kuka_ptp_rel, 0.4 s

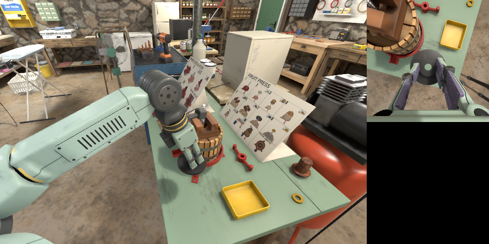R joints -100 100 61 127 62 87 3, 560 140 198, 26 -20 -94, -60 -80 1, 38. Torso joints 597. Base. Camera 237 34 563, 75 31 -58, 38 -92 0

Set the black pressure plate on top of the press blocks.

PTP_REL {A1 5.37, A2 10.41, A3 -5.10, A4 -12.31, A5 -3.51, A6 3.85, A7 -11.82}
GRIP(29.0)
